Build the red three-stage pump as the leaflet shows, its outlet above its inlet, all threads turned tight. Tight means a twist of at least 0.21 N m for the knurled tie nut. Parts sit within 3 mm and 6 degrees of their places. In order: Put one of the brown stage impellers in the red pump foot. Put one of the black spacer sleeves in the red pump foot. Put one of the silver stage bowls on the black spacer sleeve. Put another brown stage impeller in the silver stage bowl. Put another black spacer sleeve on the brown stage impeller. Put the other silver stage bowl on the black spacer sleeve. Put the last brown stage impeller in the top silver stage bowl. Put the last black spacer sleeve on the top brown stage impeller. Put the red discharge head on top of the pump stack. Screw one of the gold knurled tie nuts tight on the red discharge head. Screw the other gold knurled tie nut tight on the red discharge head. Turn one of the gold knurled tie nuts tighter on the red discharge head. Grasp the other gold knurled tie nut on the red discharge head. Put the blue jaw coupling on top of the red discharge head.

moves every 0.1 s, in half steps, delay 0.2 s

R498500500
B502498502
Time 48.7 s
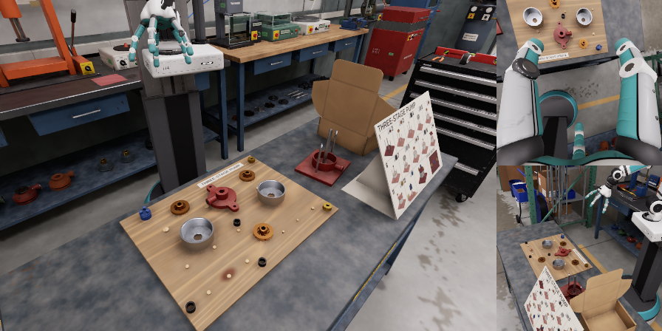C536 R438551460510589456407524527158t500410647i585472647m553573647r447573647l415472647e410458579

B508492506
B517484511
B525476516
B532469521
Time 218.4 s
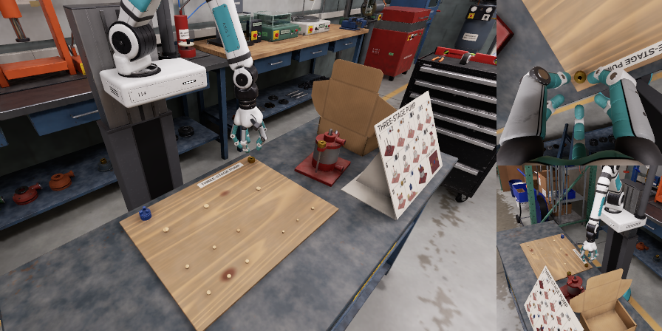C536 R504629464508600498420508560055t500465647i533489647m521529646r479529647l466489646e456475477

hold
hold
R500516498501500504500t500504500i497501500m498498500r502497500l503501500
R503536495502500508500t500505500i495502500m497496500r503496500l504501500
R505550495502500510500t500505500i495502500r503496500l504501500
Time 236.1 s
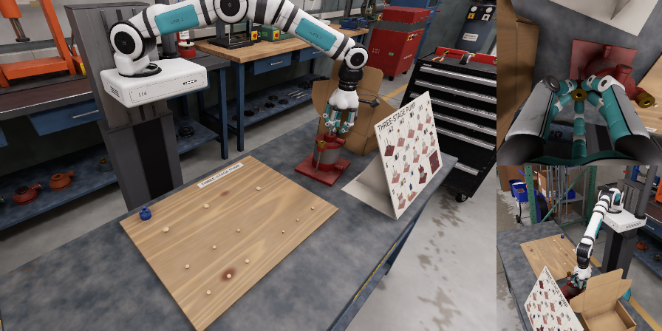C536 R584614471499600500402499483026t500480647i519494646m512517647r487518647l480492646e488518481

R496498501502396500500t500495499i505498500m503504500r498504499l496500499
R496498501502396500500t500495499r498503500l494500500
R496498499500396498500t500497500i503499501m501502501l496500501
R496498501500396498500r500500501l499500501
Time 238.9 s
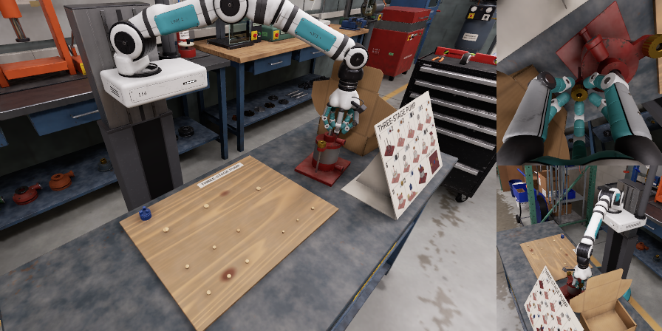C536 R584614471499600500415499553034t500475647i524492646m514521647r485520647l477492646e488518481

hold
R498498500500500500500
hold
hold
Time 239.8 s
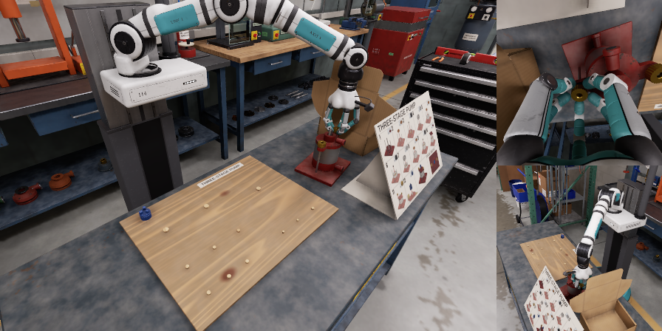C536 R584614471500600500405500532029t500478647i522493647m513519647r487518647l479493646e488518481

R496498499500570500500t500501499i498500499m499498498r501498498l502500499
R496498499500596500500t500506496i492503495m494492494r506492494l508502495
R496498501500604500500t500510494i486506491m489486491r510486491l514505491
R496496501498604500500t500513493i483507490m488485490r511484490l518506490
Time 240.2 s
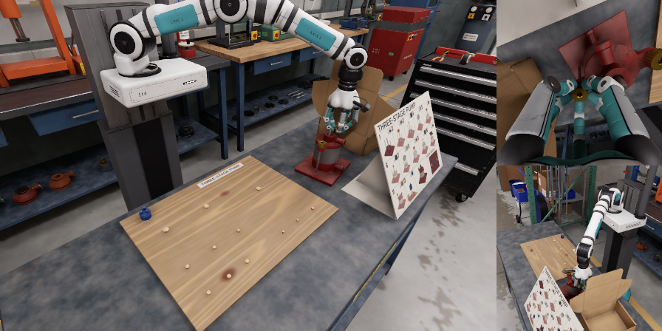C536 R584614471500600500417500556025t500481647i519493647m513517647r488517647l481494647e488518481

R496496501498604500500l517506490
R498496500500604500500
R498496500500604498500l516506491
R498496500500604498500
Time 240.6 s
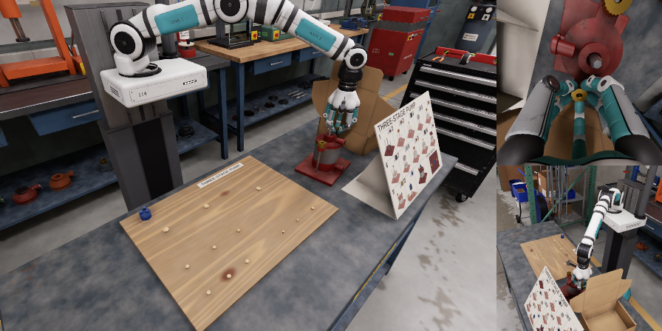C536 R584615471499600500482500598022t500482646i518493646m511515646r489516646l482494646e488518481

R498496500500604500500
R498496500500604500500
R498496500500604500500i484508491r509484491
R498496500500604500500
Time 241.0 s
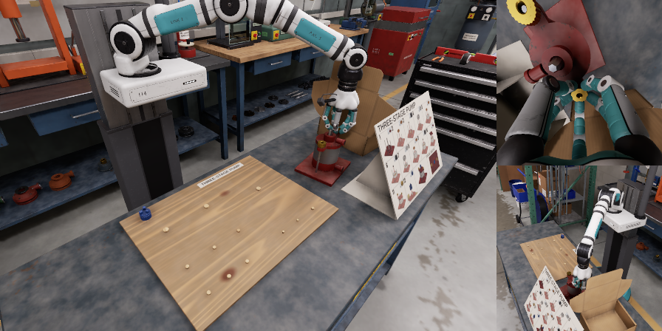C536 R584615471500600500558500582022t500482646i518493646m512515646r489516646l482494646e488518481

R498496500500604498500
R498496500500604498500
R498496498500604500500
R498496498500604500500
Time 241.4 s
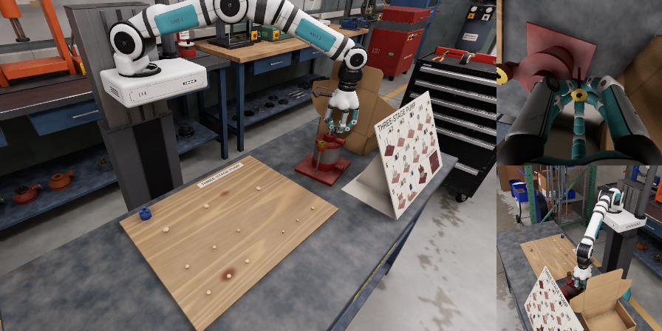C536 R584615471500600500599500516022t500481646i518493646m511515646r489515646l482494646e488518481

R498496498500602500500i484509490m489487491r510485490
R498496498500602498500
R498496498500604498500
R498496498500604500500
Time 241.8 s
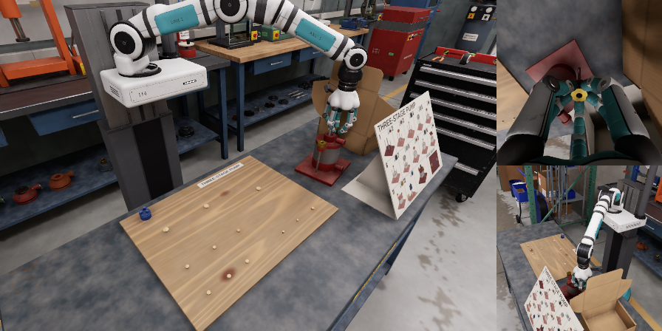C536 R584615471499600500581500441022t500481646i518494646m511515646r489515646l482493646e488518481

R498496498500604500500
R498496498500604498500
R498496498500604498500
R498496498500604500500
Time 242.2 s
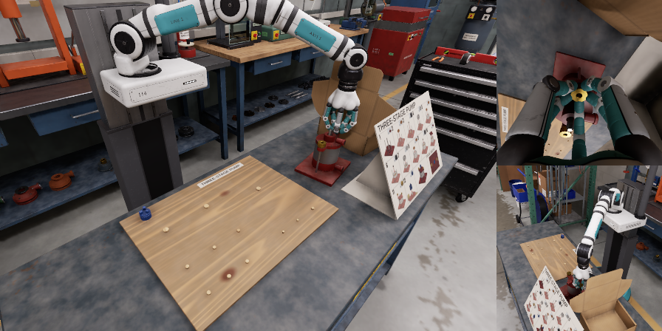C536 R584615471500600500514500401022t500481646i518494646m511516646r489515646l482493646e488518481

R498496498500604500500
R496496499500604500500i485508490l516508490
R496496499500604498500
R496496499500604498500
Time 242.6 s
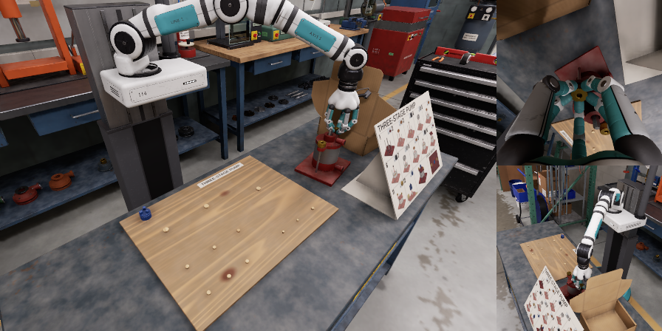C536 R584615471500600500439500421022t500482646i518494646m511516646r488515646l482493646e488518481

R496496499500590500500
R496496499500552500500
hold
hold
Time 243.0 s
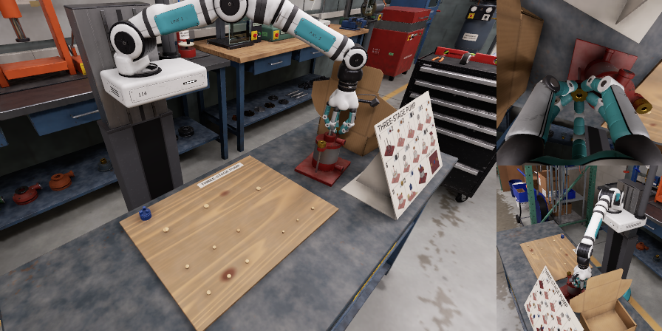C536 R584615471500600500401500484022t500482646i518494646m511516646r488516647l482494646e488518481

R496496501500498500500t500511494i486508492m491487492r509486491l515507491
Rt500505498i494504497m496494497r504493497l507503497
R496496501500498500500t500499500i500499500m499500500r500500501l499500500
R496496499500490500500m500501500r500501500
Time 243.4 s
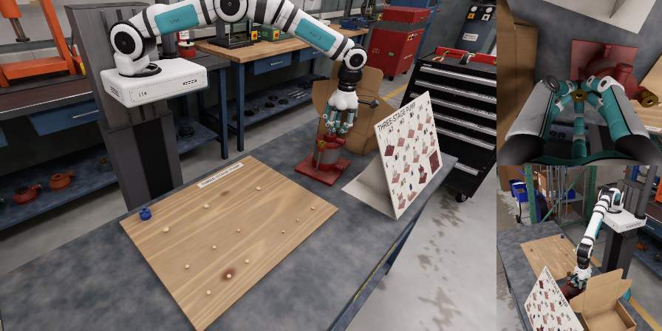C536 R584615471500600500400500491022t500482646i518494646m511516646r488516647l482494646e488517481

R496498501500454500500i500500499
R496498501500416498500t500500499i501500499m501500499r500501499l500500499
R496498501500398498500t500499499i502500499m502501499r499501499l499500499
R496496501500396500500t500497500i503499500m503502500r498503500l497499500
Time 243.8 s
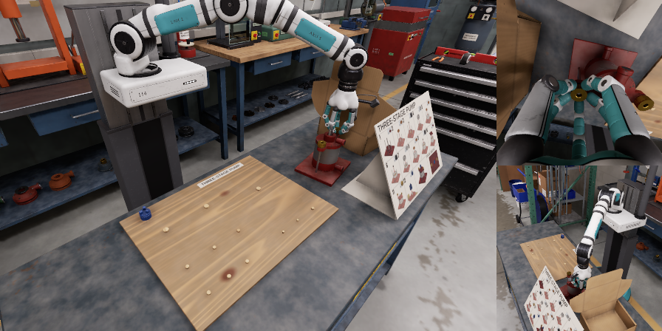C536 R584615471500600500403500475026t500480647i519493646m511518647r487517647l480493647e488518481

R498496498500396500500t500497500i503499500r498502500
R498498498500396500500r499502500l498500500
R496498501500396500500t500499500l499500500
R496498501500396500500i501500501
